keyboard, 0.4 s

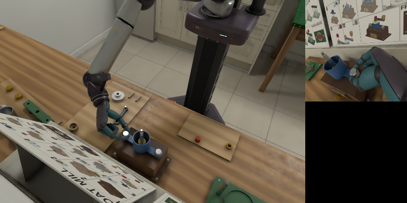R -80 629 413, 80 50 -34, -40 0 -92, 8, tips 15 30 124, 16 63 125, 7 43 70, -10 41 62, -21 39 56. Base. Camera 730, 2 74 67, 100 -3 0

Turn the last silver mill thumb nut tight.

> w1 e17 x8 thumb 0 2 0 middle 0 0 -3 ring 0 0 -3 little 1 1 -2
